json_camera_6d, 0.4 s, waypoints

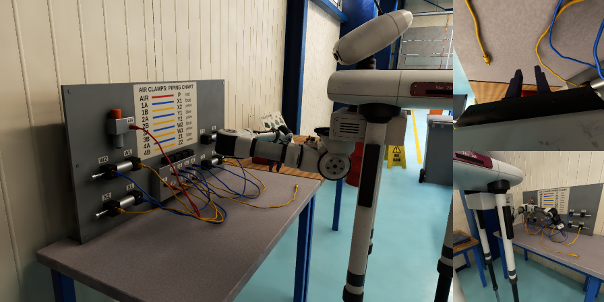R 234 88 1550, -8 72 69, -99 2 -13, 26. Base. Camera 1443, 1 -97 -24
{"arm": {"position": [0.234, 0.088, 1.550], "rotation": [0.108, 0.690, -0.715, -0.991, 0.017, -0.133], "gripper": 0.026}, "base": [0.000, 0.000, 0.000]}

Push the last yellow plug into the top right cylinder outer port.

{"arm": {"position": [0.357, 0.127, 1.612], "rotation": [-0.160, 0.682, -0.713, -0.985, -0.059, 0.165], "gripper": 0.026}, "base": [0.000, 0.000, 0.000]}
